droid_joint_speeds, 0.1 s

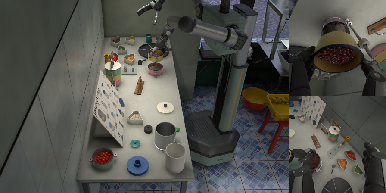R joints 10 107 21 136 -54 6 -163, 508 -290 1215, 71 29 -64, 57 -76 30, 126, tips 0 -75 145, 23 74 147, 0 74 147, -23 74 147. L joints 111 -5 -107 101 -57 -3 47, 465 -183 970, 27 -28 -92, 86 51 10, 111, tips 0 65 146, 23 -62 147, 0 -64 146, -23 -59 147. Torso joints 722. Base. Camera 1089 1676 2086, -22 -76 -62, -96 27 1

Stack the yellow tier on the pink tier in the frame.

[0.00, -0.02, -0.01, 0.02, 0.00, -0.02, -0.01, 0.00, 0.000, 0.000, 0.000, 0.000, 0.000, 0.000, 0.000, 0.000, 0.000, 0.000, 0.000, 0.000, -0.32, -0.09, -0.30, -0.09, 0.22, -0.32, -0.10, 0.24, 0.000, 0.000, 0.000, 0.000, 0.000, 0.000, 0.000, 0.000, 0.000, 0.000, 0.000, 0.000, 0.010, 0.000, 0.000, 0.00]
